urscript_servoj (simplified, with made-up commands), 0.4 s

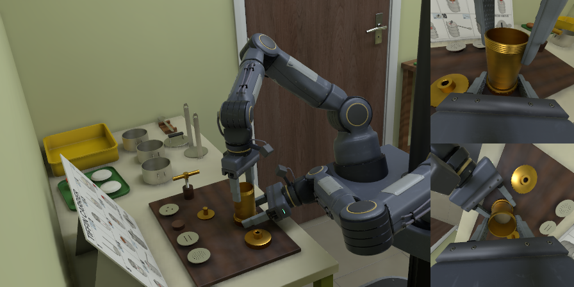R joints 12 44 48 90 -50 77 -70, 485 -97 107, 0 0 -100, 86 51 0, 57. L joints 13 86 55 121 13 -79 99, 483 -96 30, 84 -39 -39, -42 -91 0, 67. Torso joints 456. Base. Camera 933 917 786, -32 -84 -43, -91 40 -10
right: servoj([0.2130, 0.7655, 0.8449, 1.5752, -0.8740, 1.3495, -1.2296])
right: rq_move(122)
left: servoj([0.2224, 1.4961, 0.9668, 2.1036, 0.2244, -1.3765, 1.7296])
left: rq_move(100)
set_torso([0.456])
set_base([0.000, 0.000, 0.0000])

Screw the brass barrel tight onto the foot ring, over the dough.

right: servoj([0.1276, 0.7091, 0.6898, 1.5780, -0.7775, 1.2794, -0.4470])
right: rq_move(147)
left: servoj([0.2250, 1.4979, 0.9672, 2.1030, 0.2312, -1.3723, 1.7314])
left: rq_move(125)
